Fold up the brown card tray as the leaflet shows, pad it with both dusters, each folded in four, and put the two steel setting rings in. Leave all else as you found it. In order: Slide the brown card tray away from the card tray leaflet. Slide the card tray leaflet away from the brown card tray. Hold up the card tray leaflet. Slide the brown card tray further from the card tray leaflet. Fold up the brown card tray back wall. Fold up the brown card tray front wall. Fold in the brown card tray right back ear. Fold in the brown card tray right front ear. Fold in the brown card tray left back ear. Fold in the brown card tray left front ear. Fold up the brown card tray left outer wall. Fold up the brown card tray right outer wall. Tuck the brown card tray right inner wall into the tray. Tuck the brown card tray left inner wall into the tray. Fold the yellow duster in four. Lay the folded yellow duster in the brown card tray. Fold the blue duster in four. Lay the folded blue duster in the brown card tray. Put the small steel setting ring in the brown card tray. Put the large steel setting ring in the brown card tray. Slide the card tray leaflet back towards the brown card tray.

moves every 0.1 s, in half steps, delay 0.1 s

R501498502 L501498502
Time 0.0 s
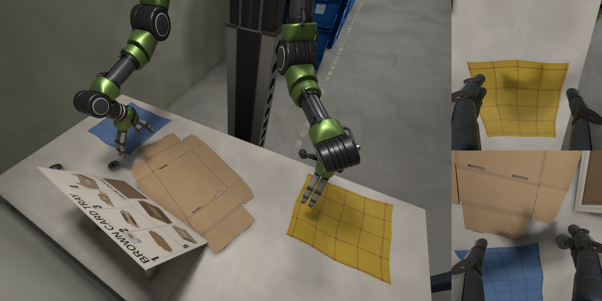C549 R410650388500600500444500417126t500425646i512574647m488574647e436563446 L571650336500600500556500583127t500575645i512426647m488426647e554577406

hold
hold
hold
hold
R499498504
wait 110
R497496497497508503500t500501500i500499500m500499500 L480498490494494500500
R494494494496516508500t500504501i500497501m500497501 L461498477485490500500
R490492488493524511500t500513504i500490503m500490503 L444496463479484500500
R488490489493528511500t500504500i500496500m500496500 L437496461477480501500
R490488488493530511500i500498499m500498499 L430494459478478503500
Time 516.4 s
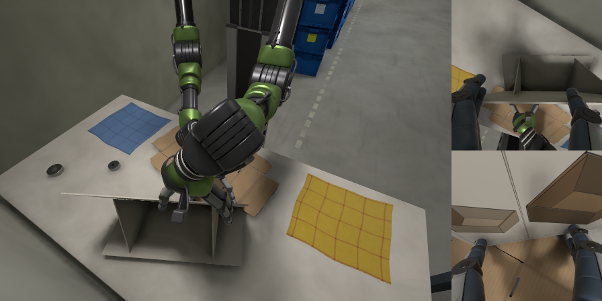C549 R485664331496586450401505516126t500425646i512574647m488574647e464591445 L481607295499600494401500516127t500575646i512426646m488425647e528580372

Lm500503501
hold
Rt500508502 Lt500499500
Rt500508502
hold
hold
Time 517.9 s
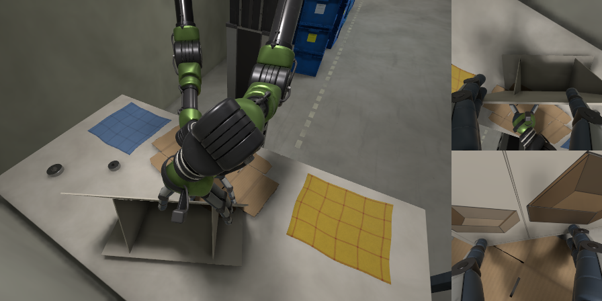C549 R485664331496586450401505516126t500425645i512574647m488574647e464591445 L481607295499600494401500516127t500575645i512426646m488426647e528580372

Ri500487504
hold
hold
Lt500499500
hold
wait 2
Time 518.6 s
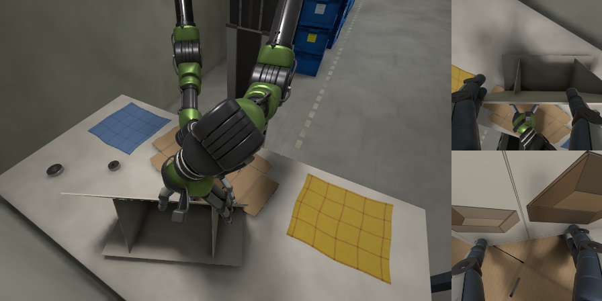C549 R485664331496586450401505516126t500425646i512574647m488574647e464591445 L481607295499600494401499516127t500575645i512426646m488426646e528580372

Lm500501501
hold
Lm500501501
hold
Lt500501500
Ri500488503
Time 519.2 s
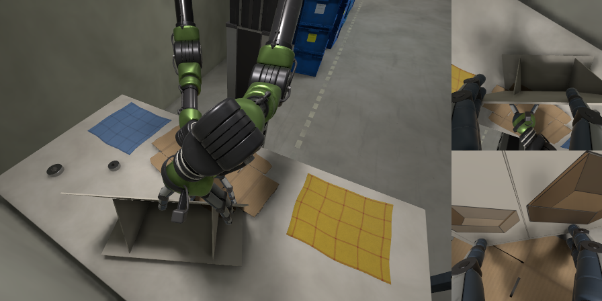C549 R485664331496586450401505516126t500425646i512574647m488574647e464591445 L481607295499600494401500516127t500575645i512426646m488425647e528580372

hold
Rt500508503 Lm500502501
hold
Ri500489504
hold
Lt500499500
Rt500507503i500489505 Lt500499501
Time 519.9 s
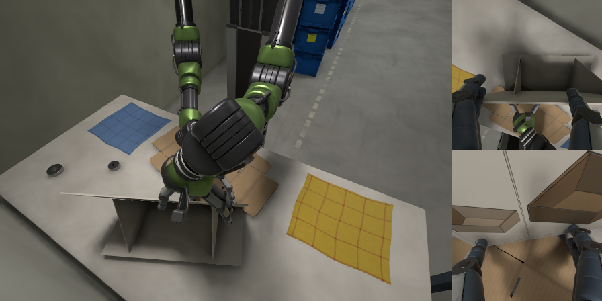C549 R485664331496586450401505516126t500425646i512574646m488574647e464591445 L481607295499600494401500516127t500576645i512426646m488425647e528580372

Lm500503501
hold
Ri500488504
Lt500498500m500502500
hold
hold
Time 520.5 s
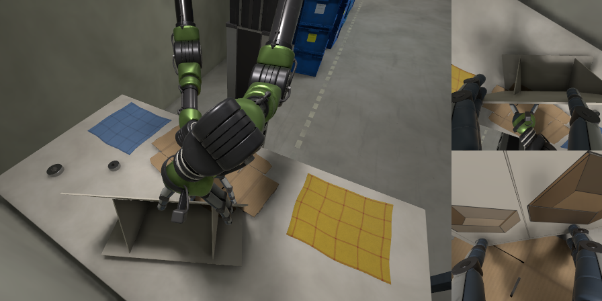C549 R485664331496586450401505516126t500425646i512574647m488574647e464591445 L481607295499600494401499516127t500575646i512426646m488426647e528580372

hold
Rt500507502
hold
hold
Ri500487504 Lm500501501
Lt500499501
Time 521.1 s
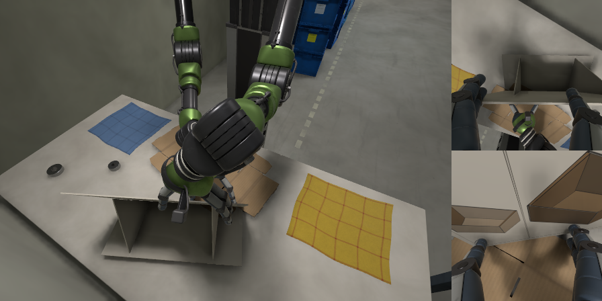C549 R485664331496586450401505516126t500425645i512574647m488574647e464591445 L481607295499600494401500516127t500575645i512426646m488426646e528580372

hold
Rt500507503
Ri500487504
hold
hold
